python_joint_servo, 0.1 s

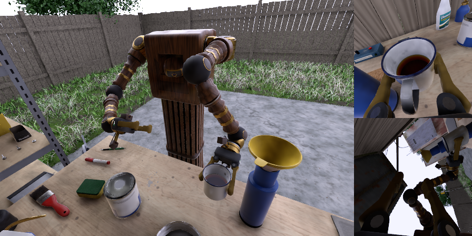R joints 47 17 119 73 -17 -41 -153, 522 90 276, 10 96 26, -73 25 -64, 45. L joints 93 -4 -31 108 -12 92 -152, 520 365 129, 94 -11 -31, -12 -99 0, 84. Torso joints 594. Camera 867 434 590, -74 -43 -52, -47 88 -6
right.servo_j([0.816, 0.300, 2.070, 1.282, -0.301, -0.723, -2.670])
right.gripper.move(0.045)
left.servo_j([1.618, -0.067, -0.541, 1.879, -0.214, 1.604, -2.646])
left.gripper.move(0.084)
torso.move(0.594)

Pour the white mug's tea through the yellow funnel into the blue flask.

right.servo_j([0.816, 0.302, 2.069, 1.285, -0.302, -0.720, -2.669])
left.servo_j([1.792, -0.149, -0.605, 2.080, -0.326, 1.679, -2.611])
left.gripper.move(0.060)
